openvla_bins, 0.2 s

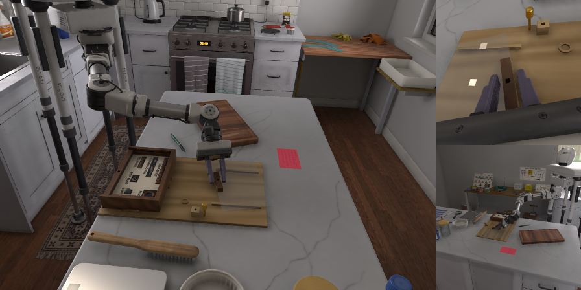R -1 106 978, 14 92 -36, -98 8 -16, 29. Base. Camera 1570, 3 -84 -54

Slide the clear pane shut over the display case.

128 129 129 128 128 128 67 128 128 128
